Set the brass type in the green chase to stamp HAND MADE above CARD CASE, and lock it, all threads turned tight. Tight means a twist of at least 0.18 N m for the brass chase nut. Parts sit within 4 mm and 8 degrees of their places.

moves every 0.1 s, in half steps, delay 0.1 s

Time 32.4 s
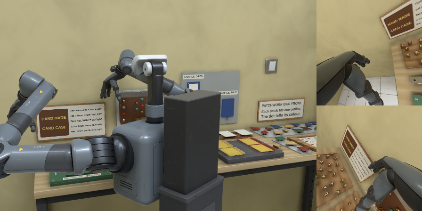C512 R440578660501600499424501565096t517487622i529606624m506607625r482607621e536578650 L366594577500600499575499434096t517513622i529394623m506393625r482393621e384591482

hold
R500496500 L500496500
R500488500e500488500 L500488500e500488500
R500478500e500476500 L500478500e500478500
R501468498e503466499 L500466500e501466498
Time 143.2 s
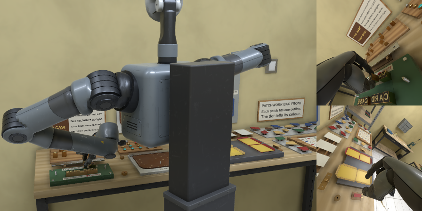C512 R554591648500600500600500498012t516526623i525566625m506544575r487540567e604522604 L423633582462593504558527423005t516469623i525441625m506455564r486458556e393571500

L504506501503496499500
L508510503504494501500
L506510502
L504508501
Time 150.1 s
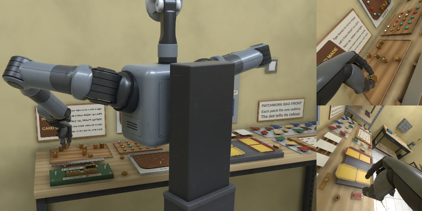C512 R555591648500600500600500498012t516526623i525566625m506544575r487540567e604522604 L395626618500600504487504401004t516469623i525441625m506456565r487459558e389532514

L523502465504478498500t503490497m500499499r500499499
L520498465504476498500
L535500446506464499500
L553502422508448498500
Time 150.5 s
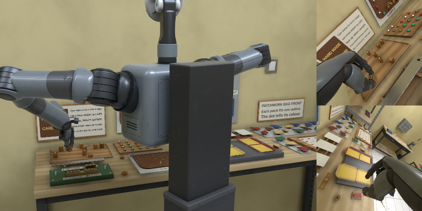C512 R554591648500600500600500498012t516526623i525566625m506544575r487540567e604522604 L400626610502600506506506400005t516469623i525441625m506455564r487458557e387543499

L560502408512440500500
L557500408512442500500
L553506418510450499500
L546514432506462502500
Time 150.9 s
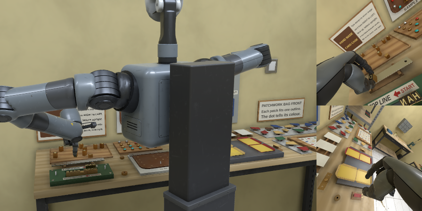C512 R554590648500600500600500498012t516526623i525566625m506544575r487540567e604522604 L412626591497599514546514412005t516469623i525441625m506455564r486458557e389554483

L537522450502474501500
L526528467500484500500
L512528482500492500500
L505524492500496500500
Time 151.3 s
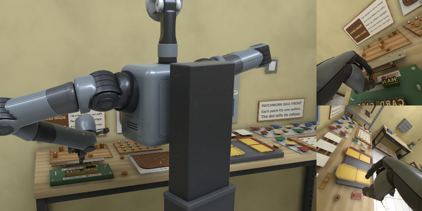C512 R554591648500600500600500498012t516526623i525566625m506544575r487540567e604522604 L419630581494599516560516422005t516469623i525441625m506455564r486458557e391560480

L501514498
hold
L500500500
hold
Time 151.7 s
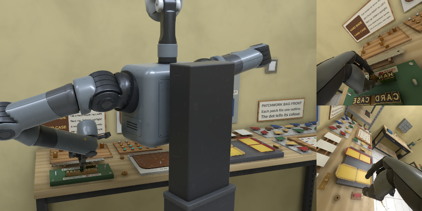C512 R554591648500600500600500498012t516526623i525566625m506544575r487540567e604522604 L419633581494599516561516423005t516469623i525441625m506455564r486458557e392562481

hold
L503504499500498500500
L508508503503496499500
L508508503503496499500
L506506502
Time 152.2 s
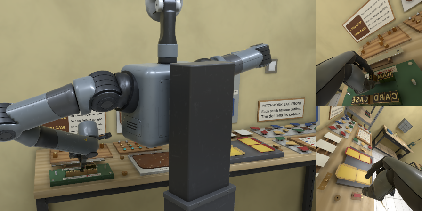C512 R554591648500600500600500498012t516526623i525566625m506544575r487540567e604522604 L421634581494598517563517424005t516469623i525441625m506455564r486458557e392564481

L503506499
L501506498
L499506497
L502504497
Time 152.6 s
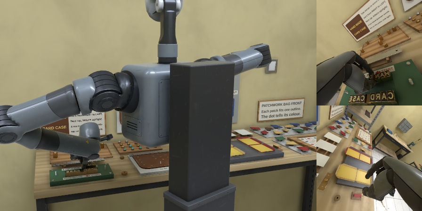C512 R554591648500600500600500498012t516526623i525566625m506544575r487540567e604522604 L421635581494598517563517424005t516469623i525441625m506455564r486458557e392565481

L501504498496500499500
L499504504489500498500
L498506506484500495500
L500504507483500494500
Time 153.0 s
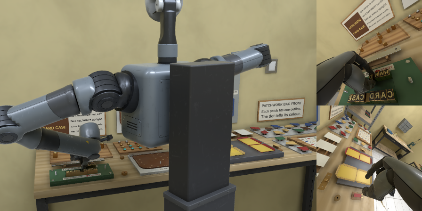C512 R554591648500600500600500498012t516526623i525566625m506544575r487540567e604522604 L421637581495599512563512423005t516469623i525441625m506455564r486458557e392565484

L501502506484500495500
L502502504491500496500
L501500503
Lt502492498r500499500
